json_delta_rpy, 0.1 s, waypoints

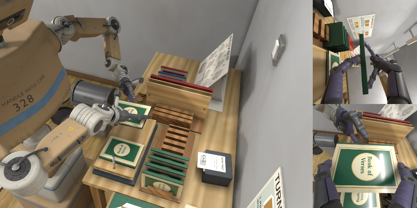R 400 131 217, 7 77 -63, 99 0 11, 126, tips 0 -85 139, 0 86 139. L 395 200 223, 64 -76 10, -15 1 99, 26, tips 0 21 146, 0 -21 146. Base. Camera 680 -473 914, -19 69 -69, 94 32 6

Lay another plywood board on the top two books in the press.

{"right": {"position": {"x": 0.0, "y": 3.1, "z": -1.5}, "thumb": {"thumb_x": 0.0, "thumb_y": 12.4, "thumb_z": 5.3}, "index": {"index_x": 0.0, "index_y": -22.4, "index_z": 8.6}}, "left": {"position": {"x": 3.1, "y": 22.6, "z": 21.3}, "rotation": {"roll": 0.4, "pitch": 0.3, "yaw": -0.1}, "grip": 0.17, "thumb": {"thumb_x": 0.0, "thumb_y": -4.0, "thumb_z": 0.0}, "index": {"index_x": 0.0, "index_y": 4.0, "index_z": 0.0}}}
